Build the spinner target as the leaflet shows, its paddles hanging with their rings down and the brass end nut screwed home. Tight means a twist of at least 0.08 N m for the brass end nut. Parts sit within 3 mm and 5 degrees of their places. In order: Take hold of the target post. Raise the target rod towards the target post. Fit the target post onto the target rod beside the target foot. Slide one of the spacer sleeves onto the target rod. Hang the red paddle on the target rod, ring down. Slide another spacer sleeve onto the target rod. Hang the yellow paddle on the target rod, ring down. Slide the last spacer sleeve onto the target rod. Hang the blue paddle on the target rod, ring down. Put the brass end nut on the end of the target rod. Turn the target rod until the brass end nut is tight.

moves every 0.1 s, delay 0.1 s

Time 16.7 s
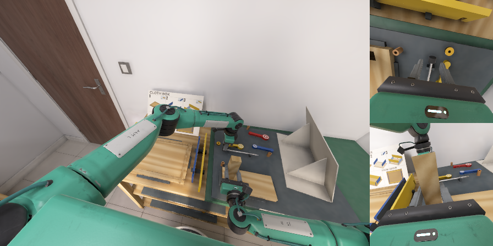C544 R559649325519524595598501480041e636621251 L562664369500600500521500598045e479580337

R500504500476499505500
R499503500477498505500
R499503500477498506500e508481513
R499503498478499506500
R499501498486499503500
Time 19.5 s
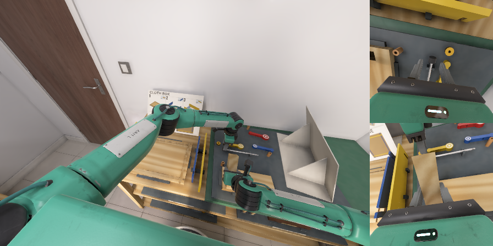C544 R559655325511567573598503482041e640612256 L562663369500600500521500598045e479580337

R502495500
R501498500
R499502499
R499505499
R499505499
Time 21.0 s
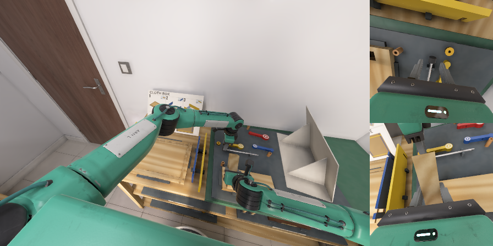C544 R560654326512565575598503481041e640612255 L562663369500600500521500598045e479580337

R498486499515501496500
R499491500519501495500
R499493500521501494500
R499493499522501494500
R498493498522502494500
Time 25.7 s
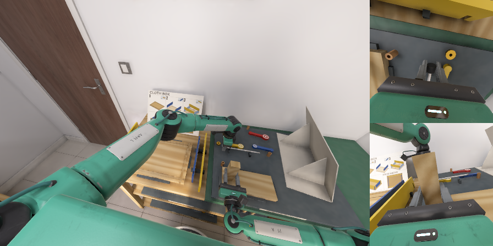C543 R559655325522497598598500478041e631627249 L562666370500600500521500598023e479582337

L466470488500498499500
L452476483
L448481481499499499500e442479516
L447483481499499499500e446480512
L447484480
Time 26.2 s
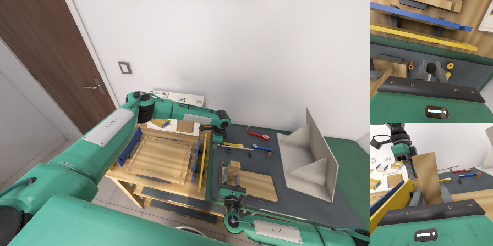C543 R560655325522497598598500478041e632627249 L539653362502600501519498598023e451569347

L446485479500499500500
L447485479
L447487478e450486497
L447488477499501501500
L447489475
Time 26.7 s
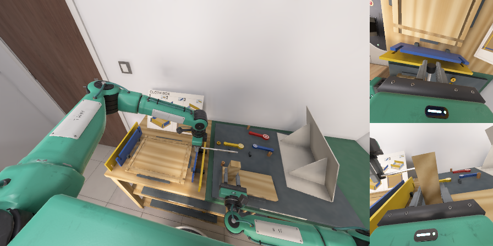C543 R560655325522497598598500478041e632627249 L510645350502600502518498598023e421561346

L448491474498502501500
L456493473
L471496475499502502500e476495492
Re499498502 L488498481e494495498
L503499489
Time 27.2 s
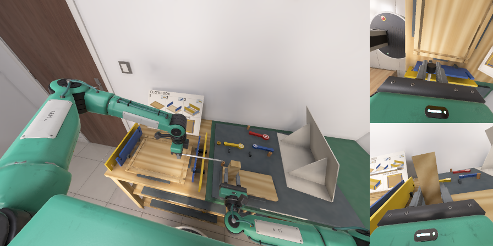C543 R560655325522497598598499478041e632627249 L492642338500600501521499598023e405557341

L508500495
L506500498
L503499499
hold
hold
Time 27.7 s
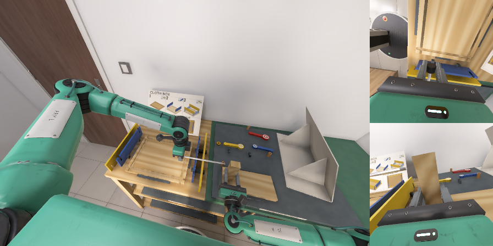C543 R560655325522497598598500478041e632627249 L495643337500600500521500598023e407558342

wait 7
L501500499
hold
hold
hold
L500499499
L503499498
L505499498
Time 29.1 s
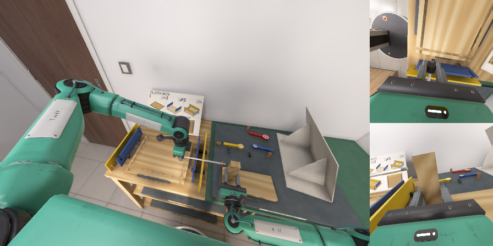C543 R560655325522497598598500478041e632627249 L495643337500600500521500598023e408558343

L505500498
L505500498
L505499498
L505499498
L505499498
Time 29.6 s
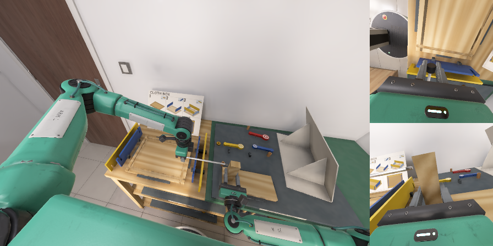C543 R560655325522497598598500478041e632627249 L498643336500600500521500598023e411559344

L505499498
L506499498
L506499498
L504499498
hold
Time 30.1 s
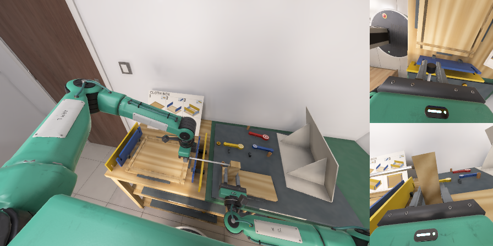C543 R560655325522497598598500478041e632627249 L502643335500600500521500598023e414559345

L500500499
hold
hold
L517499496
L536499492e538500508
L547499489
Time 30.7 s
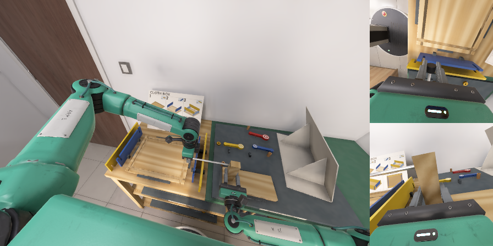C543 R560655325522497598598499478041e632627249 L510643333500600500521500598023e423559346

L550499488
L549499488
L549499489e550505500
L549499489e549503497
L547499489e548506494
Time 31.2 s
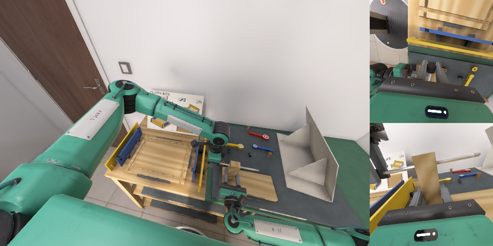C543 R560655325522497598598500478041e632627249 L537642328499600500521500598023e451562347

L539499490e537505494
L527499493
L513499496
L503499499
hold
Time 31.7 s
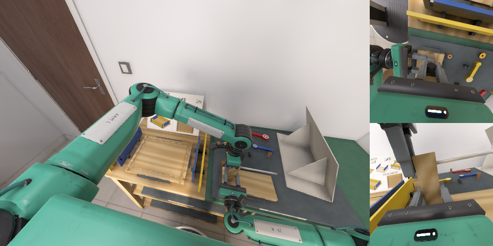C543 R560655325522497597598500478041e632627249 L550642325500600500521500598023e463563345

hold
L500499499500500500522
L500496499501500499500
L499481498504500496500
L496466497509500492500
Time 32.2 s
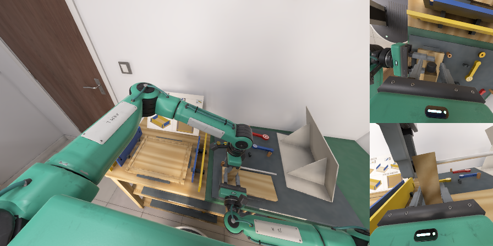C543 R559655325522497598598500478041e631627249 L550639324502600502521497598045e462561345

L494464496516500487500
L492471495521501482500
L490481494523504480500
L488490494523507480500
L487499494522510481500
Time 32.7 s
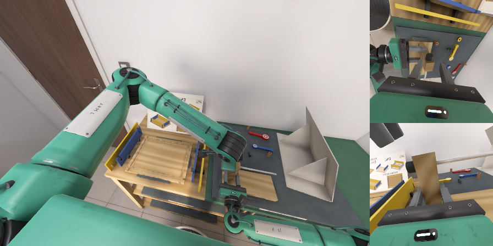C543 R560655325522497598598500478041e632627250 L546626322534586538518454587045e452550346

L487506495521514482500e478518504
L489511497520517483500e474525504
L491513498520519484500e471530503
Re500501500 L493514498519521485500e468529501
L495513499519522487500e466526499
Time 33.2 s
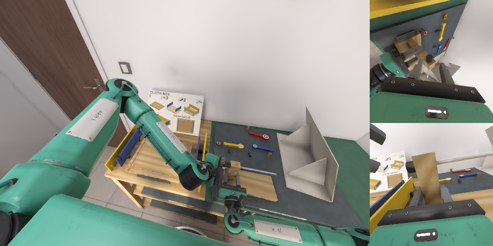C543 R560655325522497598598500478041e632627249 L541632321570553547522420556045e438564348

L498511500519523488500e460530496
L500510501519523488500e453537492
L502509502519523489500e452541487
L504507502519523490500e459535486
L505503503518522490500e471526487
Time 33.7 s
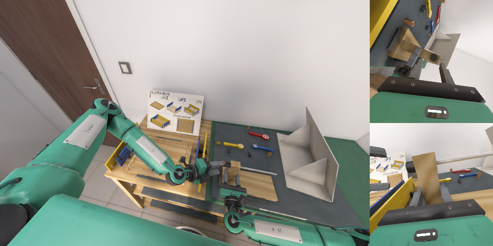C543 R560655325522497598598500478041e632627249 L541638321594523524520403514045e416582343

L507501504516521491500e473530484
L507500504515518492500e478532484
L505501505514516492500e493518492
L506500504514515493500e511496505
L507499503514515493500
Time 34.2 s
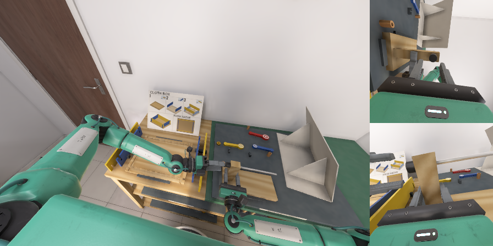C543 R560655325522497598598500478041e632627249 L545639324600506495505402482045e410592339

L507498502514516492500
L504498501510512494500
L501499500504506498500
hold
hold
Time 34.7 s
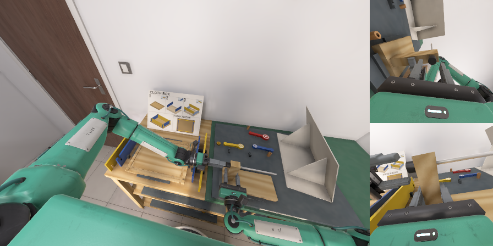C543 R560655325522497598598500478041e632627249 L547639325598500478493405468045e419583343

hold
L501499499500500500491
L505498499
L509497498
L512498498501499500500
L511498498
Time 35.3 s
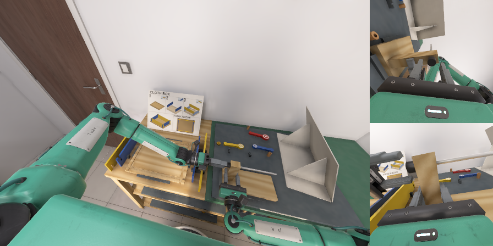C543 R560655325522497598598500478041e632627249 L550638325598500479493405468045e422584344

L506499499
hold
hold
hold
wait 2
R499502499500500500513 L499499499500500501465
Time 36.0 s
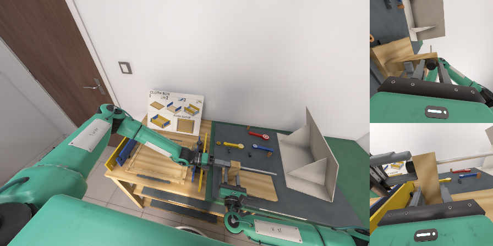C543 R560655325522497598598500478041e632627249 L552638325598501479494406468036e423585344

R498502496
R496502483
R496497471500499501500
R507487467503497508500
R520475469507494517500e528474476
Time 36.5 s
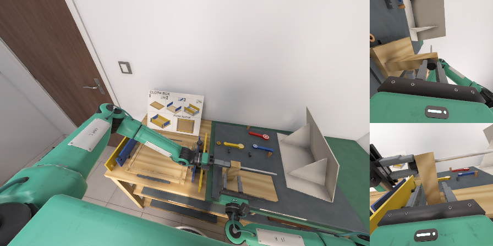C544 R560653315520497598598505480054e635626243 L552638324598501479494405468023e423584343

R531467477510492523500 L500499499
R537463485510492526500
R538462490509492527500
R535464494507492528500
R533467500505492529500
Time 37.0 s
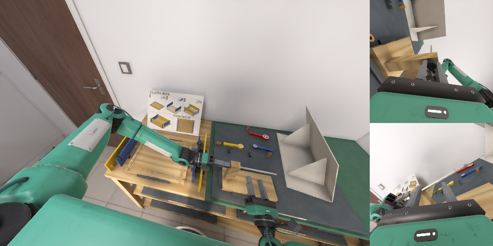C543 R579634307509488599585553499054e653602226 L552638324598502479495405468023e423584344

R531469506504492529500
R528473512501493530500
R526477517499494530500
R523481522497495530500
R520484527495496530500
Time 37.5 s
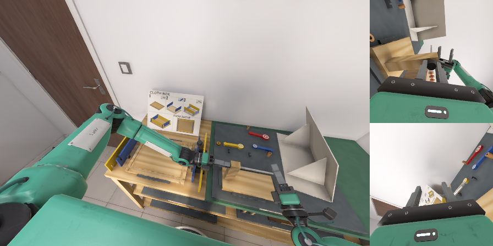C543 R595621315503490599542590507054e659581214 L552638325598502479495405468023e423584344

R517488531494498529500
R515492535493499529500e502492508
R513497539491501529500
R511500542490502529500 L499499499500500500500
R509504544490504528500
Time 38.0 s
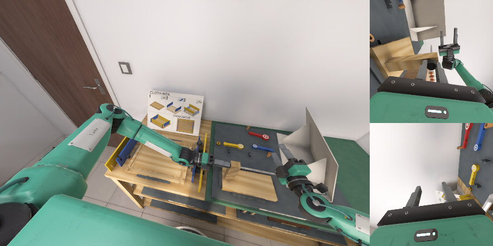C543 R603618335504507600487599494054e660578219 L552638324598502479495405468023e423585344

R508506546489506528500
R506510549488507527500e496510539
R505514550489509526500e493510545
R504517550489511526500
R505520550489512525500
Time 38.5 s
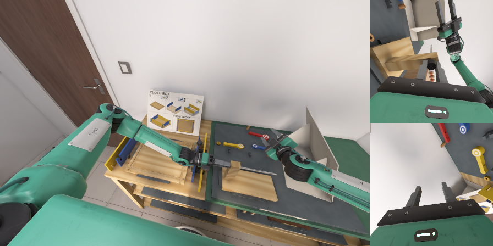C544 R608625363509530595438576482054e657584239 L552638324598502479495405468023e423584343

R505524549489514524500
R505527549490516524500
R506530548491518523500e475517550
R507533546492520522500e472517548
R508536544494522520500e467521546
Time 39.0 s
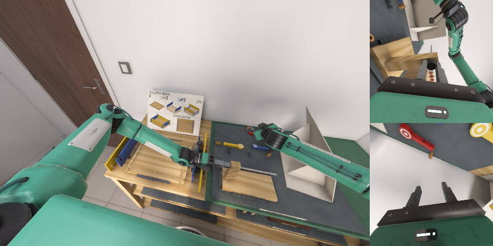C544 R612640390518552584407538497054e645592265 L552638324598502479495405468023e423584343

R510540540495523519500e463524543
R513543537497524518500e460525538
R515543534500524517500
R513539528501522515500
R511533520501519511500
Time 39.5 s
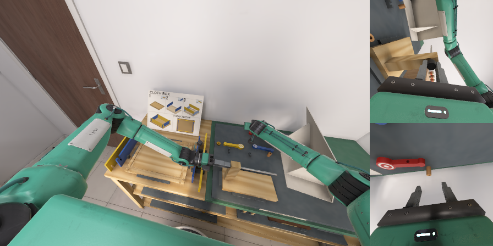C544 R619661411531563571407505537054e624605284 L552638324598502479495405468023e423584343

R507519509500511506500
R502507500
R501501497
R499500498500500499500
R499500499 L499499500
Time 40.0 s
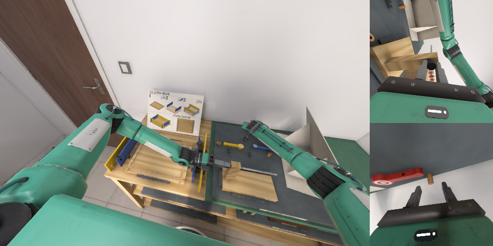C544 R621667414535565568411499546054e619607288 L552638324598502479495405468023e422584343

hold
hold
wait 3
R500498498
L499498498
hold
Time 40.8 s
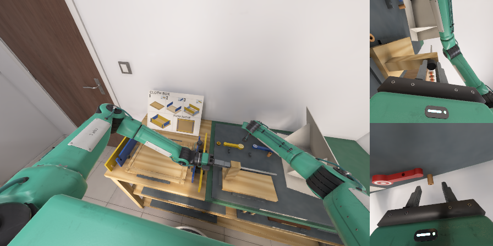C544 R621667414535565568411500546054e619607288 L552638324598502479495405468023e423584343

hold
hold
R504506506500500500484
R508513513
R508516515
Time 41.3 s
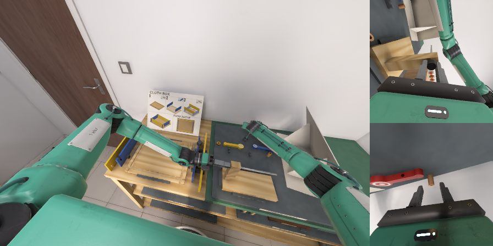C544 R623670417535565568411500546038e615608291 L552638324598502479495405468023e422584343

R507514513
R504507507
R501500501501500499500
R500498498
L499499499
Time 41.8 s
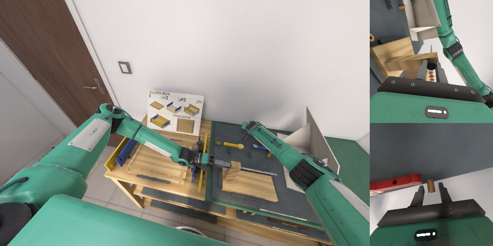C544 R625674421535564568411500546038e608608295 L552638324598502479495405468023e422584343

R499499498500500500462
hold
hold
hold
R499495497
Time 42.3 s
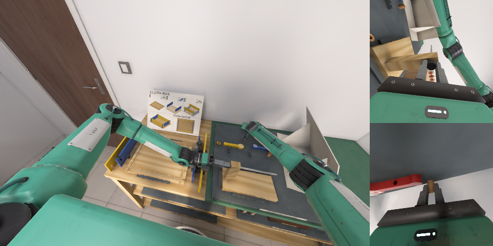C544 R625674421535564568411500546016e608608295 L552638324598502479495405468023e422584343

R496483492500501503500
R491470484500503507500e527491487
R484466471500505513500e536491478
R478469460499506518500
R478472453499506520500
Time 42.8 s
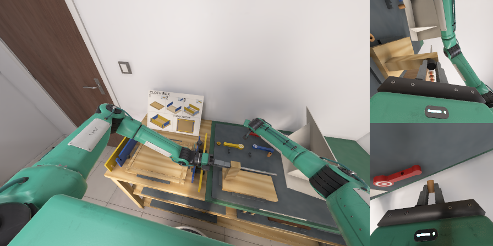C544 R618661409528570566416485552016e624606284 L552638324598502479495405468023e422584343

R479474450499507521500
R483476448499508521500e530498463
R486477447498508521500e529495462
R490478446498508521500e527494460
R492480444498508522500e526492457
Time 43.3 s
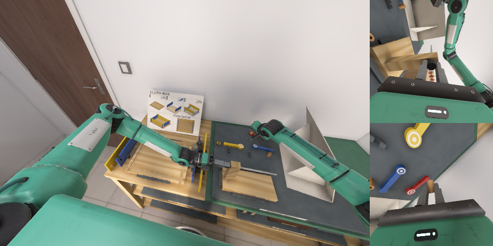C544 R610649381508578562436457564016e642604262 L552638324598502479495405468023e422584343

R495482444498508522500
R498484443497508522500
R501486443497507522500
R503488442497507522500
R505490442497507522500e519466444
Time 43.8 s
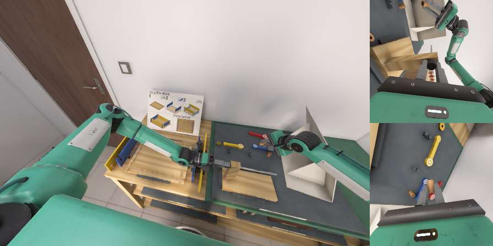C544 R610641350485580559468440573016e655595233 L552638324598502479495405468023e422584343

R506492443497507523500
R507496445496506523500
R508499449496505522500
R508501456497504521500
R506503461497504520500
